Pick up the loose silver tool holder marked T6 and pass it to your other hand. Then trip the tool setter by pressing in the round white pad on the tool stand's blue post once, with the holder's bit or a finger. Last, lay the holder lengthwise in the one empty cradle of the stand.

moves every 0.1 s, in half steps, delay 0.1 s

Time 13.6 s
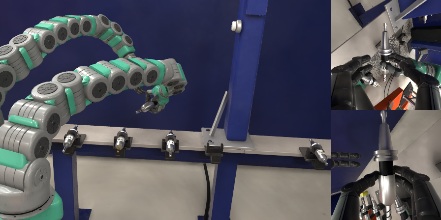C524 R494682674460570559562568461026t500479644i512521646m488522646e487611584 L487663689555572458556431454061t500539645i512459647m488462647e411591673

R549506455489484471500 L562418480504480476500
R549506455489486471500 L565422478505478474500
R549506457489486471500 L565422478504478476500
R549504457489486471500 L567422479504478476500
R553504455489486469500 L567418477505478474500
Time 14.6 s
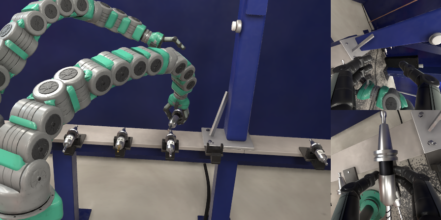C524 R523688649494593535595516475026t500479644i512521646m488522646e489599579 L523618679591540492536413466060t500539645i512462647m488462646e413567648

R549504457489484469500 L569420477507476475500e527490449
R551506455489486471500 L571424479505476474500e533502449
R549508455487486471500 L576432480505476474500e546512448
R546506459489486471500 L582444482507476473500e560526448
R540506460491488475500 L582458486507476473500e570544447
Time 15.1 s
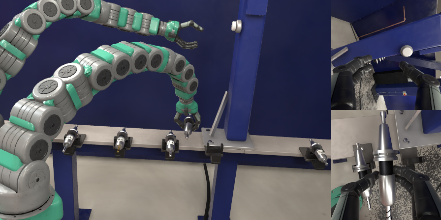C524 R538690636516595526598486488026t500479644i512521646m488522646e489595576 L543596674598518513521407468060t500539645i512462647m488462646e423566634

R536502467492490479500 L571474491504478478500
R525500476493494485500 L555492498504482484500
R513502487497496492500 L532498499
hold
L504494500
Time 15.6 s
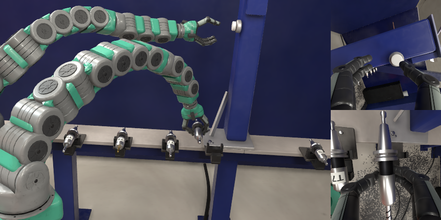C524 R546692629530593522595469498026t500479644i512521646m488522646e489593573 L559591672596502528511406468060t500539645i512462647m488462646e438576623

L502496502500498496500
hold
hold
R498496500 L500498500
Rt500527488
